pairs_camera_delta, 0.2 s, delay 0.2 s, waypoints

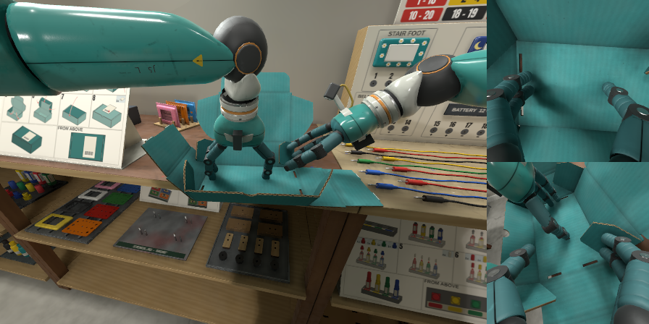R 106 -12 371, -78 47 42, 31 -29 91, 94, tips 0 -57 146, 12 55 146, -12 55 147. L -9 23 396, -2 71 71, 100 5 -3, 100, tips 0 59 145, 12 -58 147, -12 -58 147. Base. Head 3 29. Camera 1071, 0 -88 -48

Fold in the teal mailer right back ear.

R: position x=+12 y=-3 z=+5 rotation rx=-0.3 ry=+0.0 rz=+0.1 grip=-1 thumb thumb_x=+0 thumb_y=-1 thumb_z=+0 index index_x=+0 index_y=-2 index_z=+1 middle middle_x=+0 middle_y=+0 middle_z=+0 | L: position x=-2 y=+8 z=+4 rotation rx=-0.2 ry=-0.1 rz=-0.4 grip=+2 thumb thumb_x=+0 thumb_y=+2 thumb_z=+0 index index_x=+0 index_y=+0 index_z=+0 middle middle_x=+0 middle_y=-1 middle_z=+0 | base forward=+0 left=+0 turn_left=+0.0 | head pan=-0.6 tilt=-0.4
